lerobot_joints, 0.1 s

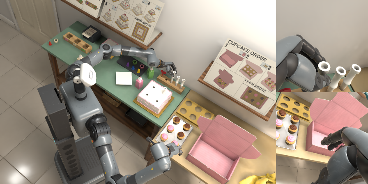R joints -20 68 71 104 -95 106 170, 330 -509 318, 0 0 -100, 100 0 0, 96, tips 17 -13 122, 29 106 123, 6 107 125, -18 107 121. L joints 80 42 -79 53 -95 25 -108, 807 44 145, 29 -68 -67, -92 -39 0, 10, tips 17 -31 123, 24 -57 124, 6 -60 124, -13 -40 59. Torso joints 574. Base. Camera -193 -824 1632, 36 46 -81, 86 -50 10
{"right_j1.pos": -19.6, "right_j2.pos": 67.9, "right_j3.pos": 70.9, "right_j4.pos": 103.9, "right_j5.pos": -94.8, "right_j6.pos": 106.1, "right_j7.pos": 169.8, "right_grip.pos": 100, "right_thumb_x.pos": 16.8, "right_thumb_y.pos": -12.7, "right_thumb_z.pos": 121.9, "right_index_x.pos": 29.1, "right_index_y.pos": 106.0, "right_index_z.pos": 123.5, "right_middle_x.pos": 5.6, "right_middle_y.pos": 107.0, "right_middle_z.pos": 124.6, "right_ring_x.pos": -18.0, "right_ring_y.pos": 106.8, "right_ring_z.pos": 121.1, "left_j1.pos": 79.7, "left_j2.pos": 42.0, "left_j3.pos": -78.9, "left_j4.pos": 52.9, "left_j5.pos": -95.2, "left_j6.pos": 24.6, "left_j7.pos": -107.8, "left_grip.pos": 11, "left_thumb_x.pos": 16.8, "left_thumb_y.pos": -31.4, "left_thumb_z.pos": 123.3, "left_index_x.pos": 24.4, "left_index_y.pos": -56.7, "left_index_z.pos": 124.3, "left_middle_x.pos": 5.6, "left_middle_y.pos": -60.2, "left_middle_z.pos": 124.3, "left_ring_x.pos": -13.3, "left_ring_y.pos": -40.4, "left_ring_z.pos": 58.9, "t1.pos": 573.7, "forward.pos": 0.0, "left.pos": 0.0, "turn_left.pos": 0.0}

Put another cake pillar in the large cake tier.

{"right_j1.pos": -19.6, "right_j2.pos": 67.9, "right_j3.pos": 70.9, "right_j4.pos": 103.9, "right_j5.pos": -94.8, "right_j6.pos": 106.1, "right_j7.pos": 169.9, "right_grip.pos": 100, "right_thumb_x.pos": 16.8, "right_thumb_y.pos": -12.7, "right_thumb_z.pos": 121.9, "right_index_x.pos": 29.1, "right_index_y.pos": 105.9, "right_index_z.pos": 123.5, "right_middle_x.pos": 5.6, "right_middle_y.pos": 107.0, "right_middle_z.pos": 124.6, "right_ring_x.pos": -18.0, "right_ring_y.pos": 106.8, "right_ring_z.pos": 121.1, "left_j1.pos": 78.6, "left_j2.pos": 43.5, "left_j3.pos": -75.9, "left_j4.pos": 54.9, "left_j5.pos": -89.9, "left_j6.pos": 26.0, "left_j7.pos": -116.3, "left_grip.pos": 0, "left_thumb_x.pos": 17.3, "left_thumb_y.pos": -37.6, "left_thumb_z.pos": 121.9, "left_index_x.pos": 24.4, "left_index_y.pos": -54.2, "left_index_z.pos": 123.5, "left_middle_x.pos": 5.6, "left_middle_y.pos": -57.2, "left_middle_z.pos": 123.5, "left_ring_x.pos": -13.2, "left_ring_y.pos": -40.8, "left_ring_z.pos": 58.0, "t1.pos": 573.6, "forward.pos": 0.0, "left.pos": 0.0, "turn_left.pos": 0.0}
